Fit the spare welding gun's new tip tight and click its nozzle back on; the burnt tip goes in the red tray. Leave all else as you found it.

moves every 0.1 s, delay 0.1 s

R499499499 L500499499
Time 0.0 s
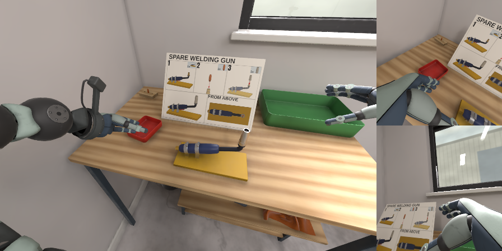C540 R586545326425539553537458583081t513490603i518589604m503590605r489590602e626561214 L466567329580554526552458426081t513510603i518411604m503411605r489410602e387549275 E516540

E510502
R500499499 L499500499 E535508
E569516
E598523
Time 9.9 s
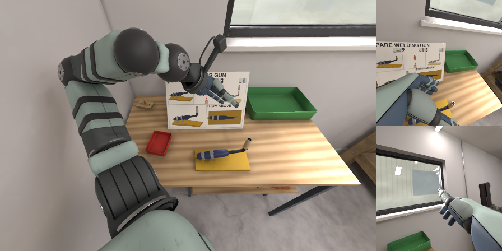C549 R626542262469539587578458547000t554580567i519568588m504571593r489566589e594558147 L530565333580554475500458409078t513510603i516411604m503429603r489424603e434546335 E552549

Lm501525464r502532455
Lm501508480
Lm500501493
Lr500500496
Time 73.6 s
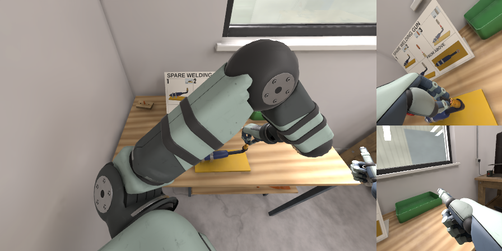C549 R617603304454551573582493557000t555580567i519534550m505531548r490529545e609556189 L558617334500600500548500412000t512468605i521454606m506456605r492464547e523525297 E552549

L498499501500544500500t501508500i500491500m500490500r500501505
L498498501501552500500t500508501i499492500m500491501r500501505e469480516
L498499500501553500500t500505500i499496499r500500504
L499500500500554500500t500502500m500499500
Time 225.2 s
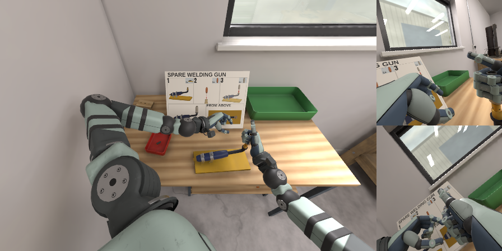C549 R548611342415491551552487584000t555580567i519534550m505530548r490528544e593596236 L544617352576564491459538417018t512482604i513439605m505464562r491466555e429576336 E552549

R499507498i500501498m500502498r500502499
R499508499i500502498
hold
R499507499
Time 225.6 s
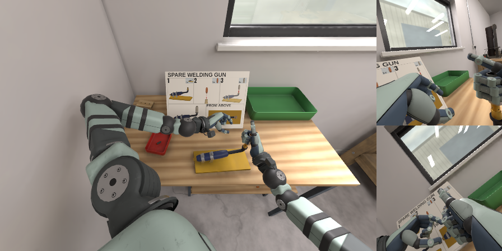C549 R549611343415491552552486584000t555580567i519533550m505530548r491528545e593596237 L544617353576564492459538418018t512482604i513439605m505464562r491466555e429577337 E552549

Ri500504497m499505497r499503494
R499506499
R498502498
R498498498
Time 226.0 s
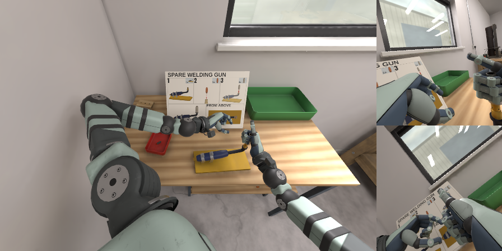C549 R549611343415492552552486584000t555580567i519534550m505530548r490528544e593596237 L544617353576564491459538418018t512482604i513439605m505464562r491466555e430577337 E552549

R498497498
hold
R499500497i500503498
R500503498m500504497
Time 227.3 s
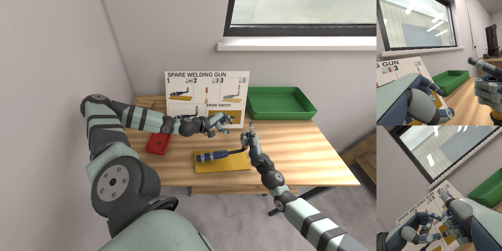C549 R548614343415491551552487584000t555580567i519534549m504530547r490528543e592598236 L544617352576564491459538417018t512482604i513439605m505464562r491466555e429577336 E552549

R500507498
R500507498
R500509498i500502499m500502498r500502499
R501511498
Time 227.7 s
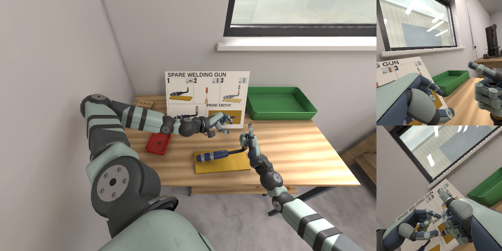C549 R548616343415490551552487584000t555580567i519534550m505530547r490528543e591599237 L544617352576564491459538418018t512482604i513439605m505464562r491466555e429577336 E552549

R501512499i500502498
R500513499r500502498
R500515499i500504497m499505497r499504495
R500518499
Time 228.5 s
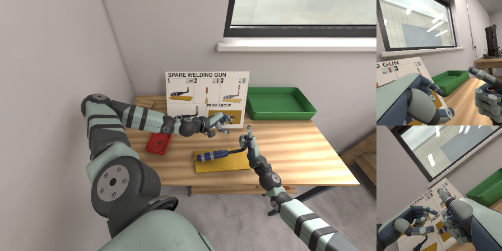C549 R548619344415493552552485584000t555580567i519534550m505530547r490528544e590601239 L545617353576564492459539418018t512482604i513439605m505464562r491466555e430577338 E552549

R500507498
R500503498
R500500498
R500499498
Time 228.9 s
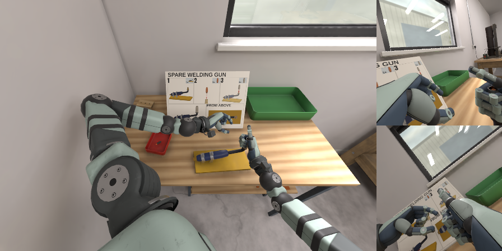C549 R548619343415493552552486584000t555580567i519534549m505530547r490528544e591600238 L544617353576564491458538417018t512482604i513439605m505464562r491466555e430576337 E552549

R500497498
hold
Ri500503498
Rm500504498r500503496
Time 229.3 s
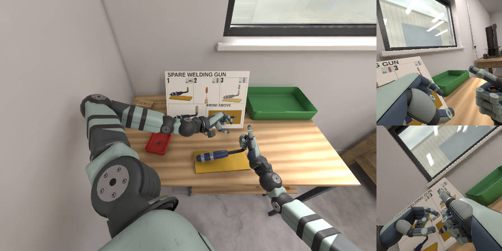C549 R548618343415491552552487584000t555580567i519534549m505530547r490528544e591600237 L544617352576564491459538417018t512482604i513439605m505464562r491466555e429576336 E552549

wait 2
Ri500502498m500502498r500502499
Ri500501502m499501502r500501503
Ri499504517m499506522r500505521
Ri499521533m499525539r500522538
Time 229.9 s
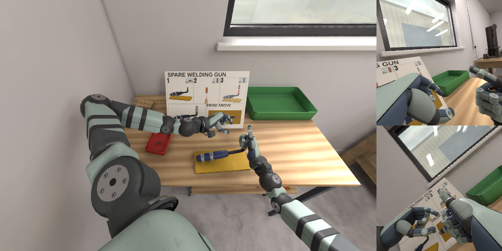C549 R548618342415490551552487584000t555580567i519533552m504530550r490528546e590600236 L544617352576564491459538417018t512482604i513439605m505464562r491466555e429577336 E552549

Ri500531533m500540539r499534537
Rm500532523r499533523
Rm500520508r499517507
Ri501508501m500508502r499508502
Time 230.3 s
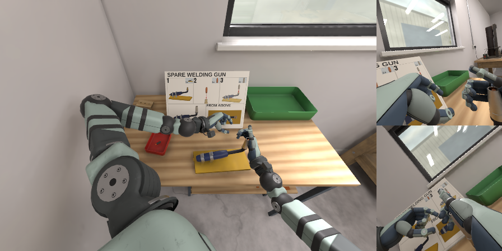C549 R548618342415490551552487584000t554580567i519562587m504565592r490560587e590600236 L544617352576564491459538417018t512482604i513439605m505464562r491466555e429577336 E552549

Rr499504501
Rt500500499
R506498498 L503493498500502500500
R519496497 L509482498501505499500
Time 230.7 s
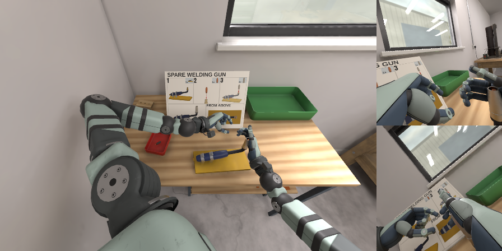C549 R548618342415491551552487584000t554580567i520567588m504570594r489565589e590600237 L544617352576564491459538417018t512482604i513439605m505464562r491466555e429577336 E552549

R535489495 L516471498502508498500
R545480492499501499500 L522462497502510498500
R547477482495504496500e528472473 L525457497502512497500
R545480466490509491500 L526455497502512497500
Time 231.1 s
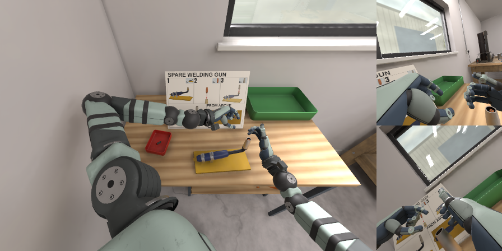C549 R561613341415491552553487584000t554580566i520567588m504571594r489566589e596596233 L550607352576563485451541423018t512482604i513439605m505464562r491466555e432574338 E552549

R542485454487512488500 L523458496502511497500
R540487449486513487500 L518464496502509498500
R539488450485514487500 L511477497502507499500
R538488451485514486500 L505489499501503499500
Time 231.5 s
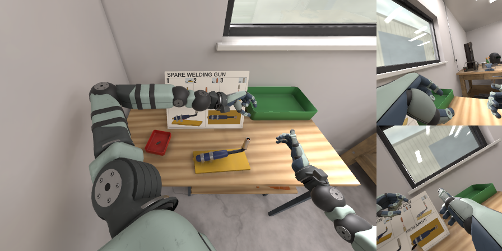C549 R580607325425514564564492576000t554580566i520567588m504571594r489566589e609576212 L560590351575561474441545433018t512482604i513439605m505464562r491466555e437568342 E552549

R537489453485513487500e502463448
R536490454485512487500
R533491459487511489500
R527492466490509491500
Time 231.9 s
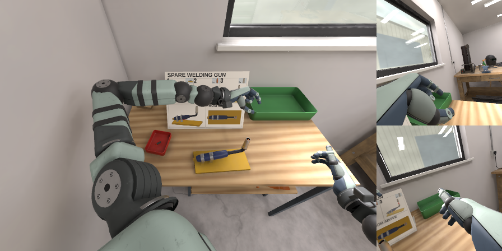C549 R599604303447545572578494562000t554580566i520567588m504571594r489566589e610557186 L561588351575560473439546435018t512482604i513439605m505464562r491466555e439567342 E552549

R517495478493506494500
R508498490
R501499498499500499500
hold
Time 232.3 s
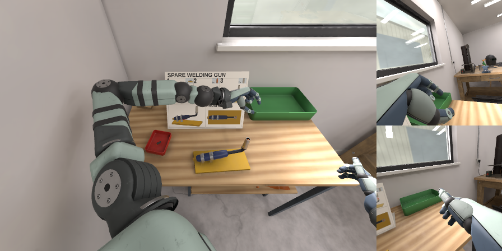C549 R606603296456554571582493557000t554580566i520567588m504571594r489566589e608554181 L561588351575560473439546435018t512482604i513439605m505464562r491466555e439567343 E552549

hold
hold
hold
R498500500
hold
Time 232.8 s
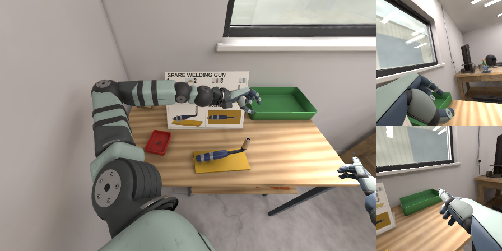C549 R606602296455555571582493557000t554580566i520567588m504571594r489566589e608554181 L561588351575560473439546435018t512482604i513439605m505464562r491466555e439567342 E552549

hold
hold
hold
hold
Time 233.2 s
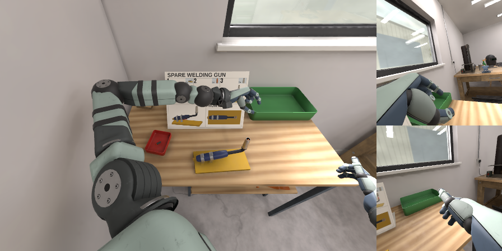C549 R605603296455555571582493557000t554580566i520567588m504571594r489566589e608554181 L561588351575560473439546435018t512482604i513439605m505464562r491466555e439567342 E552549

hold
hold
hold
hold
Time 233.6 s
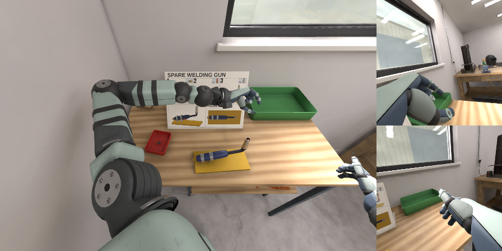C549 R605603296455554571582493557000t554580566i520567588m504571594r489566589e608554181 L561588351575560473439546435018t512482604i513439605m505464562r491466555e439567342 E552549

hold
hold
hold
hold
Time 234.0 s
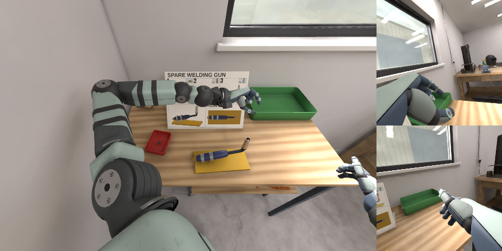C549 R605603296455555571582493557000t554580566i520567588m504571594r489566589e608554181 L561588351575560473439546435018t512482604i513439605m505464562r491466555e439567342 E552549

done
